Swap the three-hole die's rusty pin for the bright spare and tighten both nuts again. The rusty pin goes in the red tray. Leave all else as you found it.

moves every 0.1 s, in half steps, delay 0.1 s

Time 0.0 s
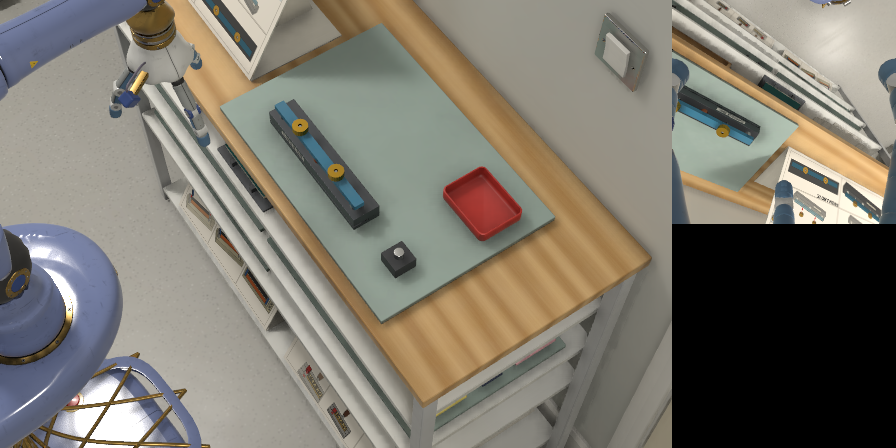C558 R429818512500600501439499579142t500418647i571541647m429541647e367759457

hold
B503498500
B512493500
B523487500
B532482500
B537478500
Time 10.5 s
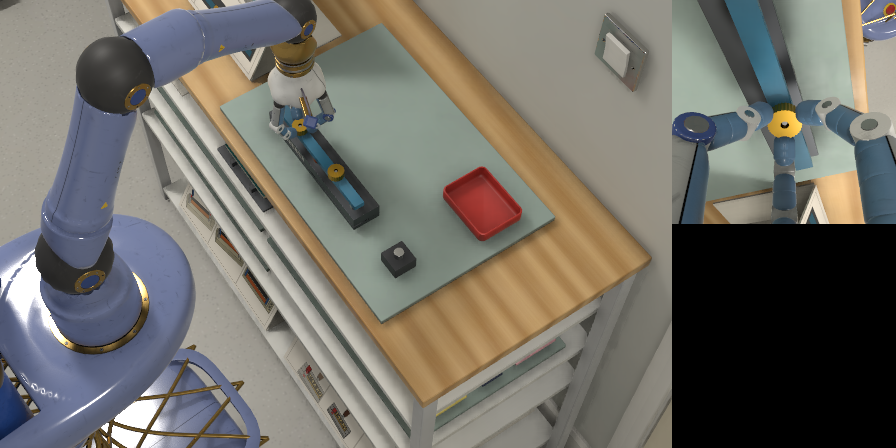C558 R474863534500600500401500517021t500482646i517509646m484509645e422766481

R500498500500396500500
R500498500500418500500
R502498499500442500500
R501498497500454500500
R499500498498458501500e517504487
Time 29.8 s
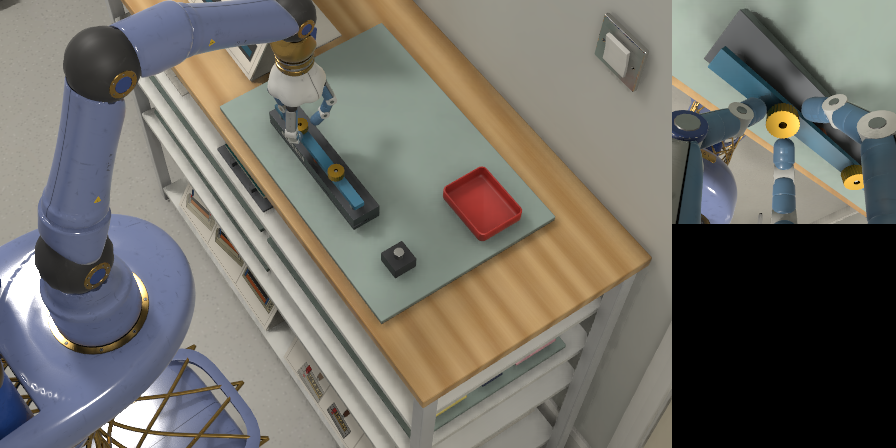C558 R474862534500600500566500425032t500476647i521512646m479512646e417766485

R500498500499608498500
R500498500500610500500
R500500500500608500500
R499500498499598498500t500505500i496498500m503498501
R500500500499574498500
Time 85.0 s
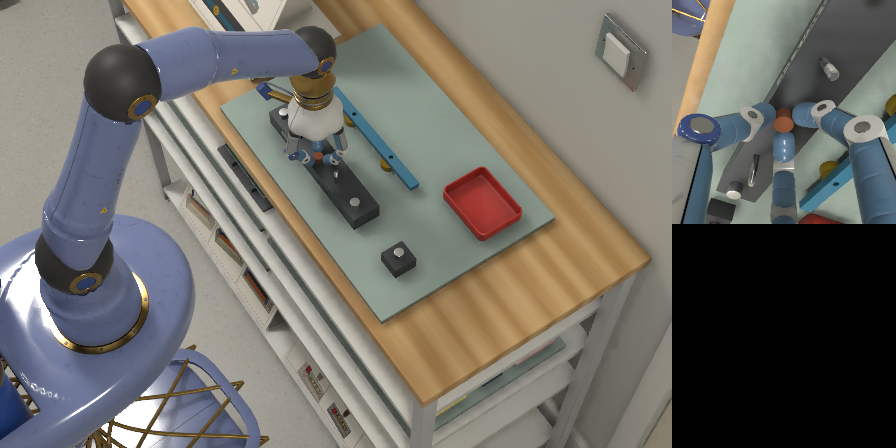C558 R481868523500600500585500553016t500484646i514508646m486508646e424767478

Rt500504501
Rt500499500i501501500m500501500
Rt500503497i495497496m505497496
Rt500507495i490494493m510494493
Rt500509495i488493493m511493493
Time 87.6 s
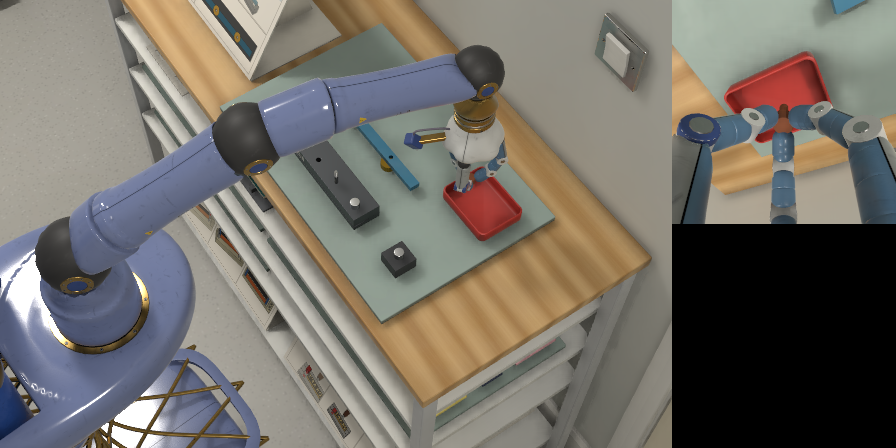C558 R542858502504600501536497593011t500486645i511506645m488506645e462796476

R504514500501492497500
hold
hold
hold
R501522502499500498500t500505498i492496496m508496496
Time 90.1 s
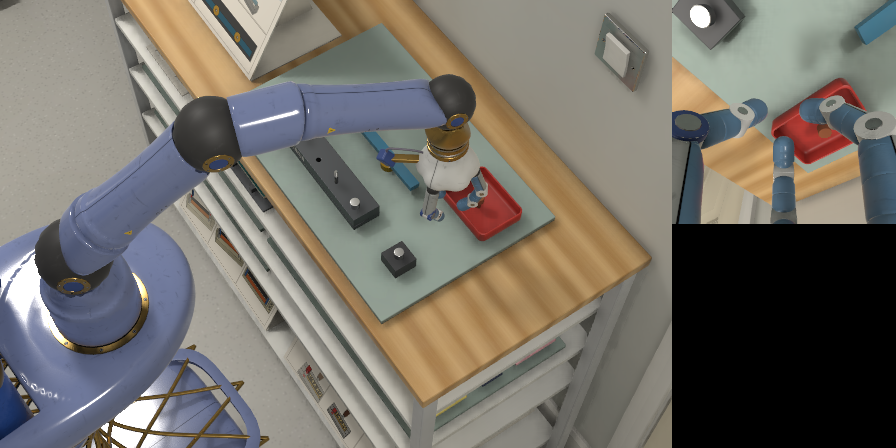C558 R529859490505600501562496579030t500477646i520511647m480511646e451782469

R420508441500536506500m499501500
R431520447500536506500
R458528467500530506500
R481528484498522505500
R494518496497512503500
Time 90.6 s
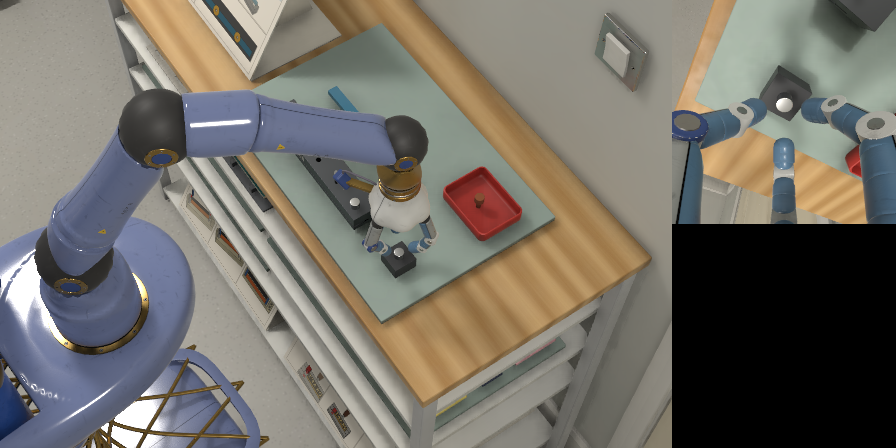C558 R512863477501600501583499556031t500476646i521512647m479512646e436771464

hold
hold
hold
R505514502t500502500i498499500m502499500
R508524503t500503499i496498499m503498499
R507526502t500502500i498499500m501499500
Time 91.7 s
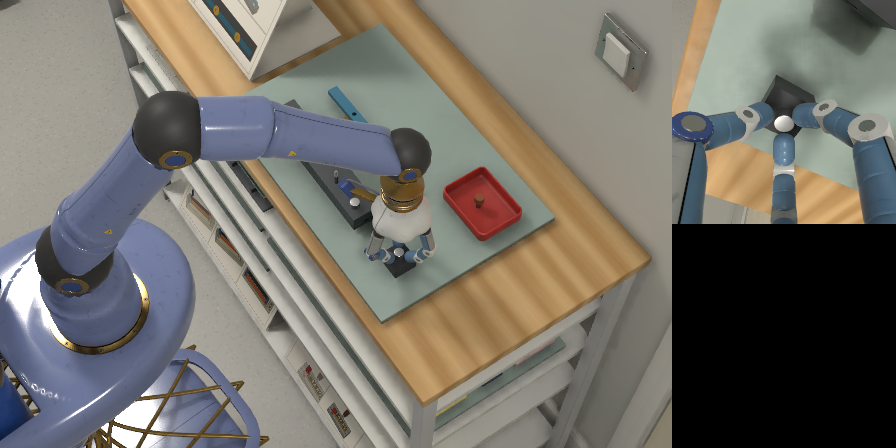C558 R513870477500600500584500554017t500482645i514508645m486508645e440773464

Rt500507500i496498500m505497500
Rt500510500m504498500
Rt500506500i495497500m504498500
Ri496498500m504498500
Rt500499499i500500499
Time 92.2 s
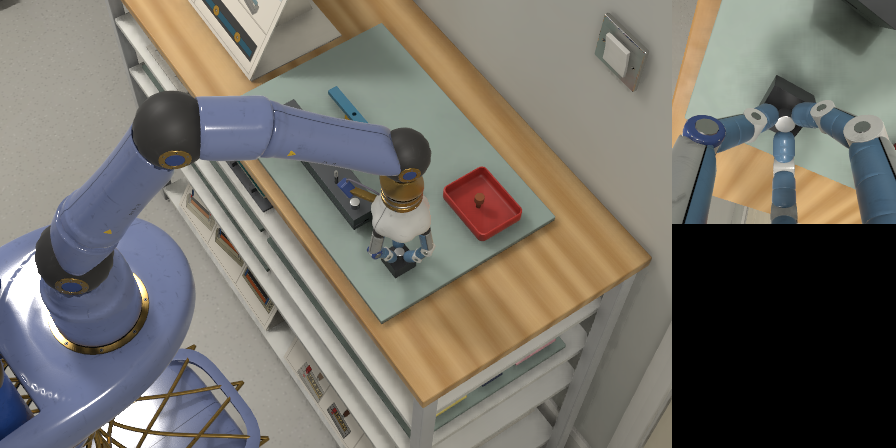C558 R513870477500600500584500554014t500487647i513508647m486508647e440773464

Rt500504498i496498498m503498498
Rt500509496i491495495m507496496
Rt500510496i489494495m508495495
hold
Ri490493495m509495495
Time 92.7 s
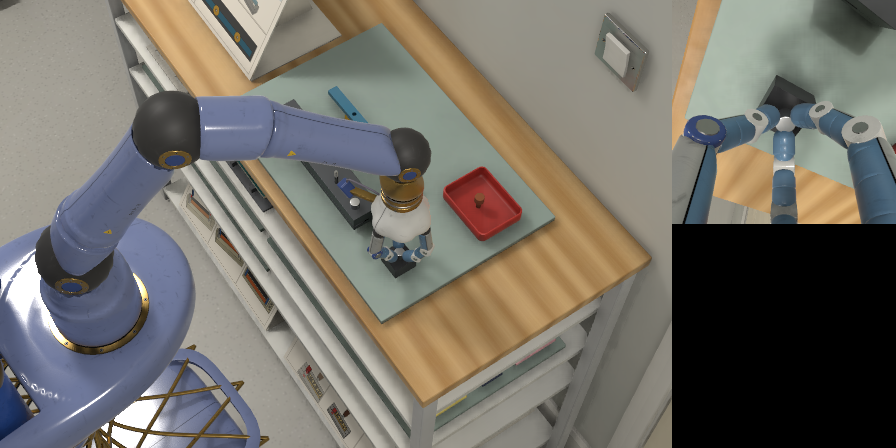C558 R513870477500600500584500554011t500488646i512508647m488507646e440773464

hold
hold
R500482500
R499460503
R492438512
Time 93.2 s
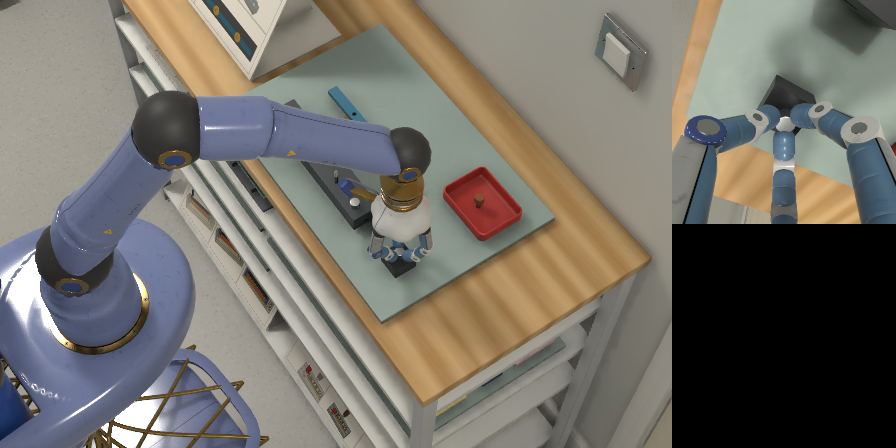C558 R513869477500600500584500554011t500488646i512507647m488507646e439773464

R482430526
R463446550
R450472570t500509496i488492493m510494494
R441490582t500508496i490492494m509495495
R440496585i491493494
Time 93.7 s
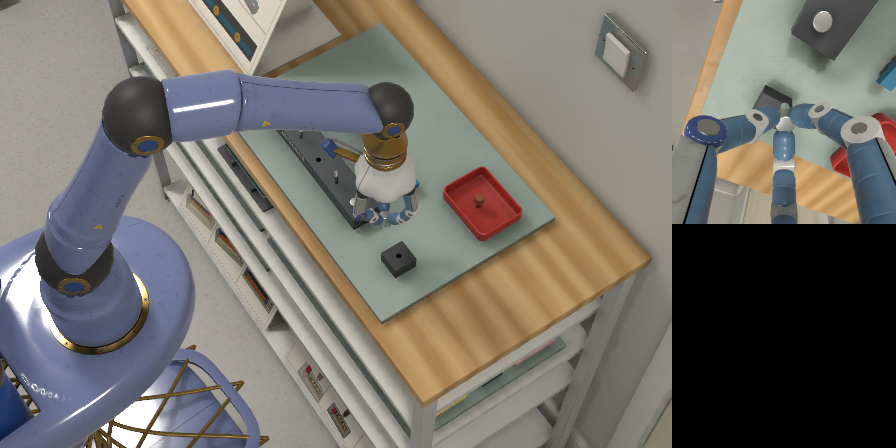C558 R506855488500600500584500554010t500488646i512507647m488507646e430768467

R440500585t500509496i489492494m510495495
R442500584t500510496i488492493m511494494
R441500582502500499500t500509496i489492494m509495495
R443504581t500508496i490493494m508495495
R450516570
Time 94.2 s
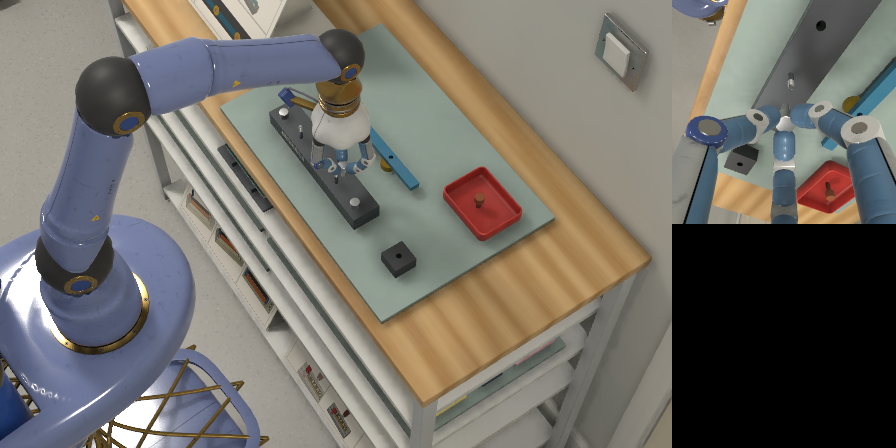C558 R490855511501600500584500554010t500488647i512507647m488507646e422765472

R463530555
R478534532m508495496
R492528512t500509496i489492494m509495495
R498516501t500508497i491493495m508495496
hold
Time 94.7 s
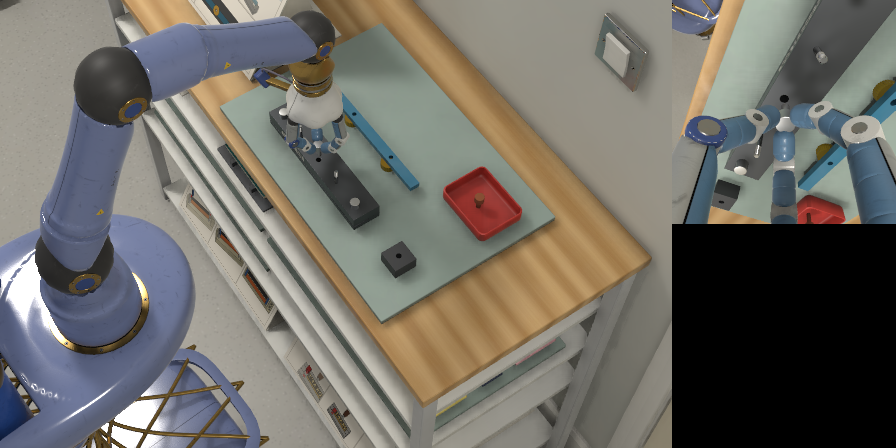C558 R481861523500600500584500554010t500488647i512507647m488507646e422766476

Rt500508496
hold
R500500500
R500502500
R498506501
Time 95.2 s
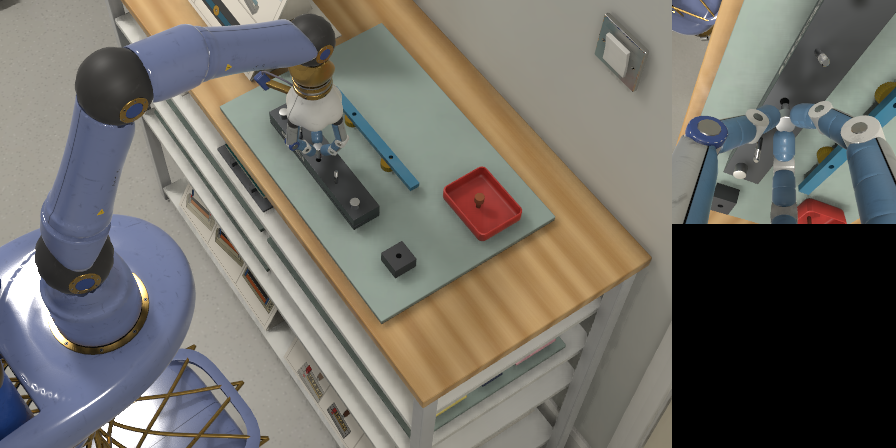C558 R481862523500600500584500554011t500488647i512507647m488507646e422766476

R498508501
R500510500
R500510500
R500510500
R500510500
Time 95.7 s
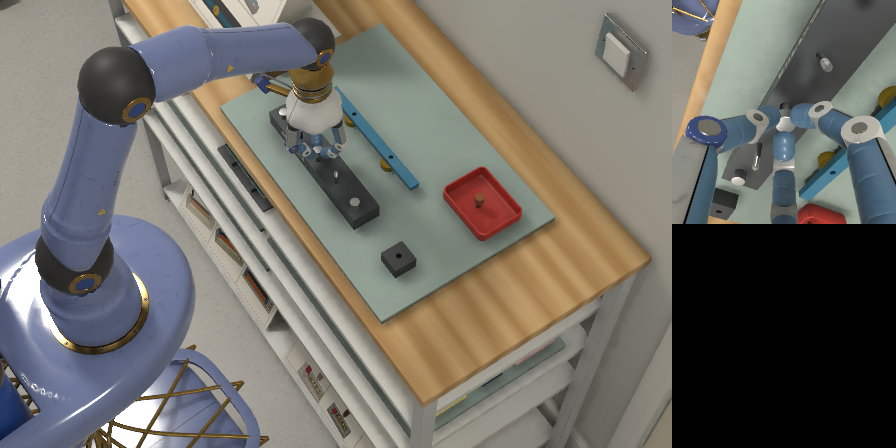C558 R481864523500600500584500554011t500488647i512507647m488507646e423766476

R499510498
R499510498
R500510500
R500510500
R500508500
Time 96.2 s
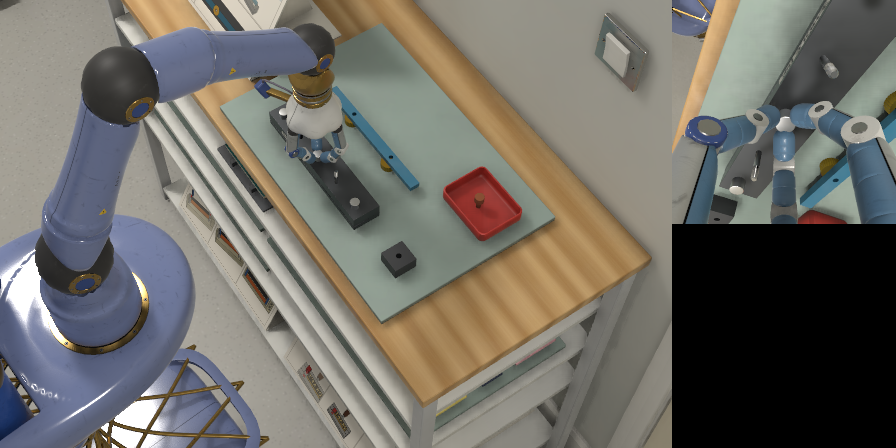C558 R481867523500600500584500554011t500488647i512507647m488507646e424767477

R500504500
hold
hold
R500500500500502500500t500504498i495496497m504498498
R500500500500504500500t500501500i499500500m501500500
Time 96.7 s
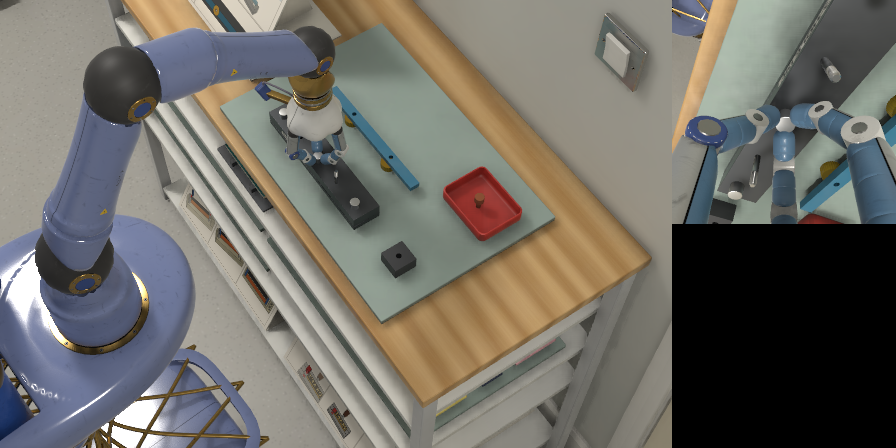C558 R481868523500600500585500553011t500488647i512507647m488507646e424767477

R500500500500502500500t500499500i501501500m499500500
R500496500500498500500t500498500i502501500m499501500
R501480502t500498500m498501500
R506462504t500497500i502501500m498501500
R530454518t500491500i507504500m492504500
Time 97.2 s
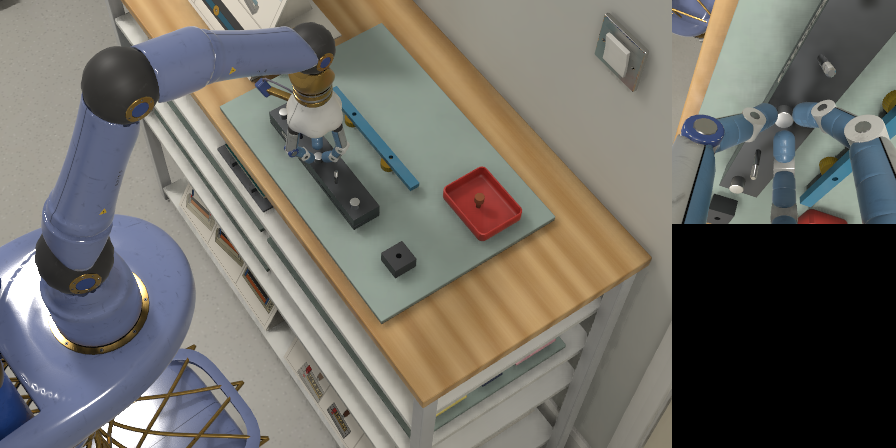C558 R481865523500600500585500553015t500485647i514508647m486508646e424766477

R560456535t500497500i501500500m498501500
R582474548t500494500i505502500m494503500
R588496552t500491500i507504500m492505501
R582524548t500489499i509506499m491505500
R564542538i507505500
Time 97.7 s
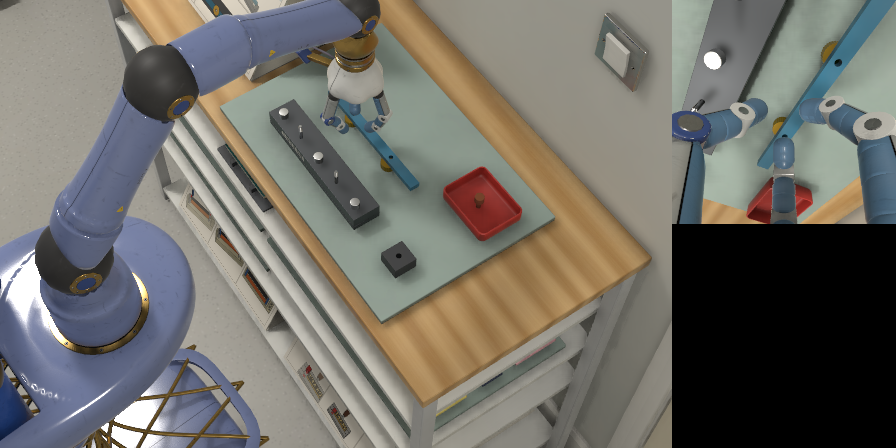C558 R501860534499600500585501553038t500473647i523513647m476514647e439777485

R538546522
R516538509t500499500
R503522501i501500500
hold
hold
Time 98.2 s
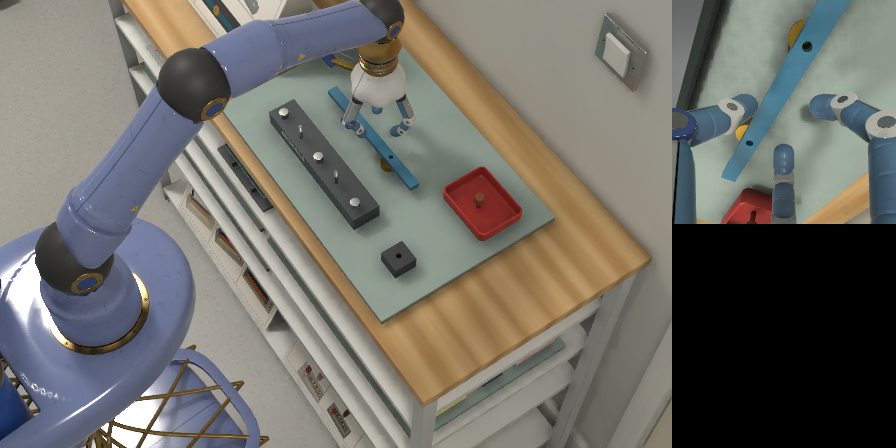C558 R505868537500600500585500553045t500469646i526516647m473515646e444782489

hold
R502516499
R503532501500498500500
R501534502e515510499
R498526501500498500500
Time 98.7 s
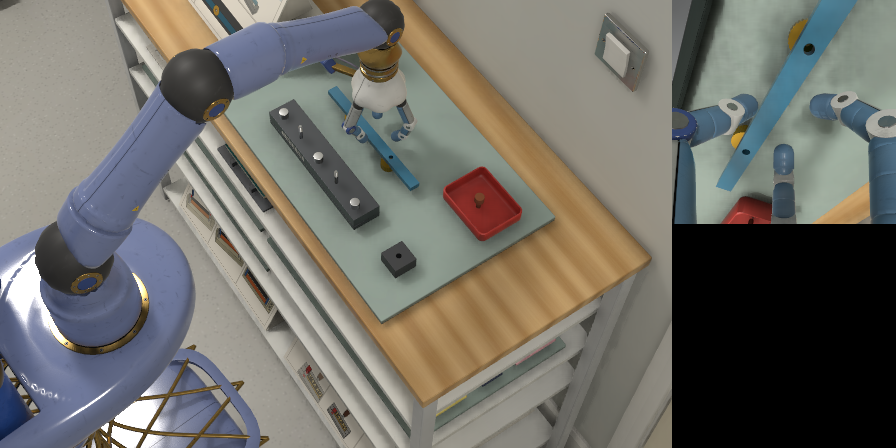C558 R506872538500600500584500554045t500469646i527515647m473515646e445783489

R499514498
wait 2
Rt500502500i498499500m502499500
Rt500504500i496497500m504498500
Rt500504500
Rt500504500i496497500m504498500
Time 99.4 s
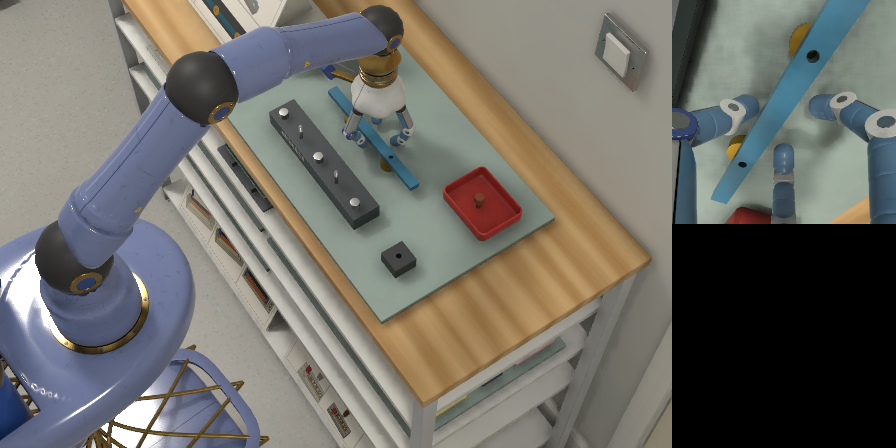C558 R506875537500600500584500554042t500471646i525515647m474515646e446783489

Rt500504500i496498500m504498500
Rt500499500i496498500m504498500
Ri496498500m504498500
Ri496498500m504498500
Ri496498500m504498500
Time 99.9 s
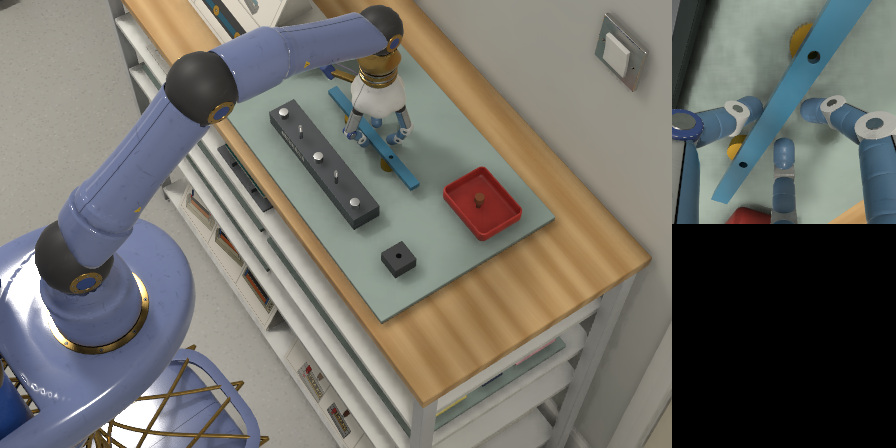C558 R506875537500600500584500554033t500472647i520511647m480512646e446783489

Ri496498500m504497500
Ri495498500m504497500
Ri495497500m504497500
Ri495497500m504498500
Ri495497500m504498500
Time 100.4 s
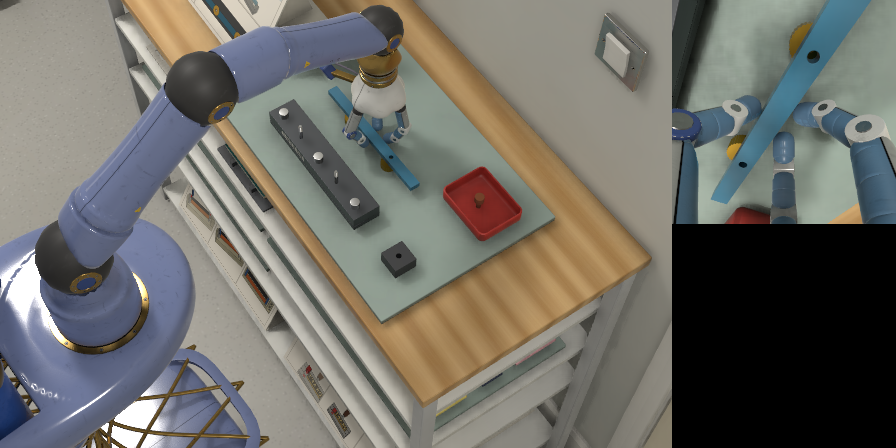C558 R506875537500600500584500554024t500472647i514508647m485508647e446783489

Ri495497500m504498500
Ri495497500m504498500
Ri495497500m505497500
Ri499499499m505497500
Rm505497500
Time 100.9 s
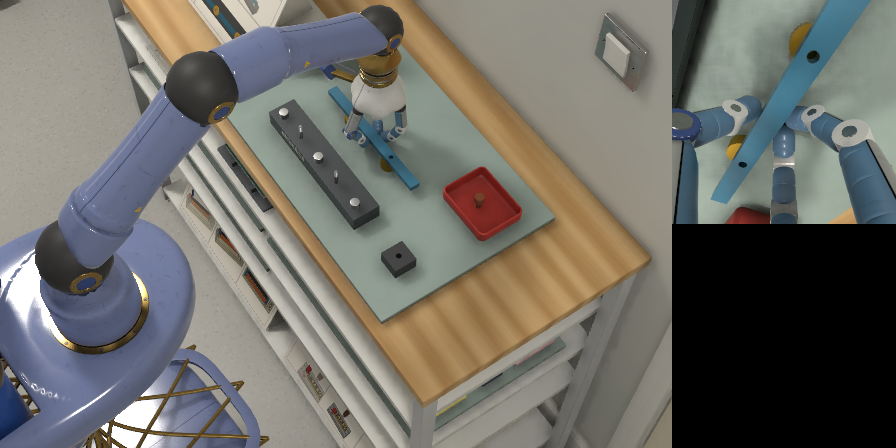C558 R506875538500600500584500554015t500472646i507505647m491505647e446783489

Rt500504499i493496496m505497497
Rt500513495i482489488m515491488
Rt500521491i473484480m524486479
Rt500523489i472484476m527485476
Ri473484477m526486478
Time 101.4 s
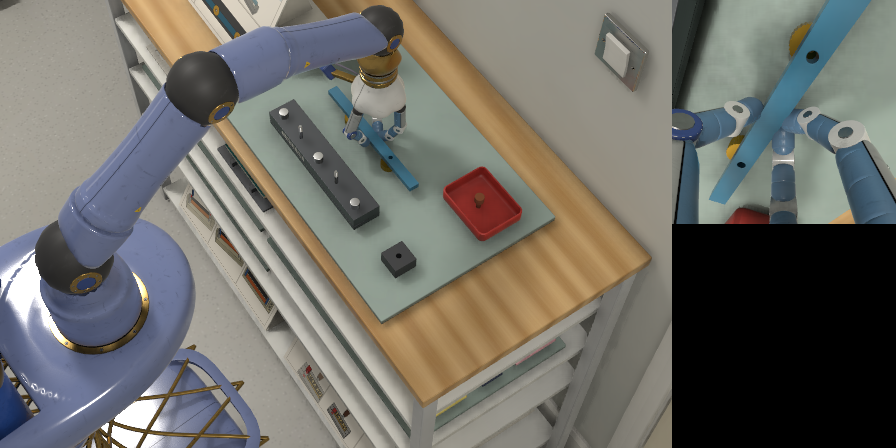C558 R506875538500600500584500554009t500474646i504502646m494503646e446783489

Rm526486478
hold
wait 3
R500496500
hold
hold
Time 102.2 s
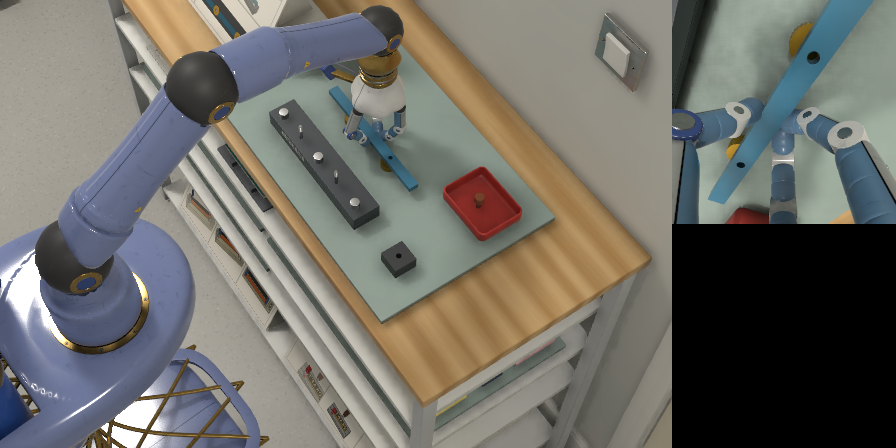C558 R506875538500600500584500554008t500474646i504503645m494502646e446783489

hold
R500480500
R499458498
R492434495
R481418488
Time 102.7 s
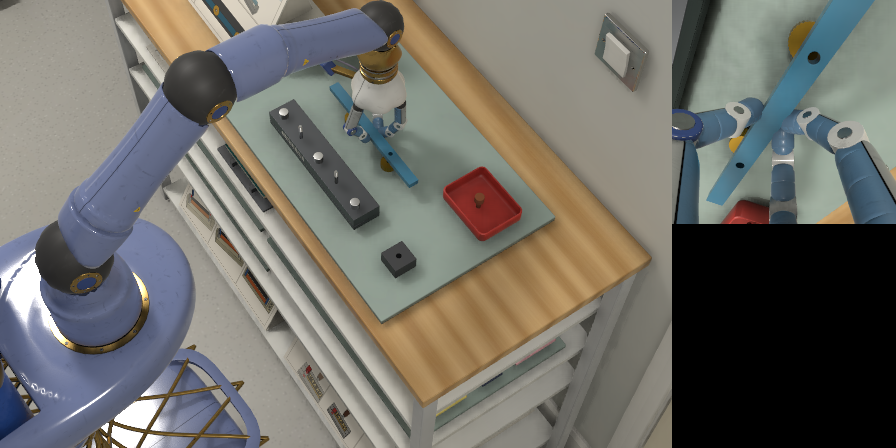C558 R506871537500600500584500554008t500474646i504503645m494502646e445782488

R453434473500502500500
R430458456
R422480452
R431496458
R453510473
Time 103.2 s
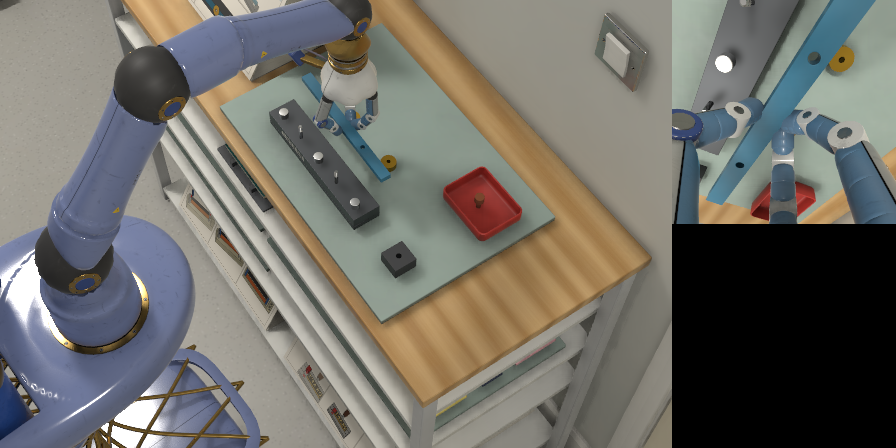C558 R491857528501600501584499554008t500474646i504502645m494502646e428768479

R477514485
R493510494t500522490
hold
hold
hold
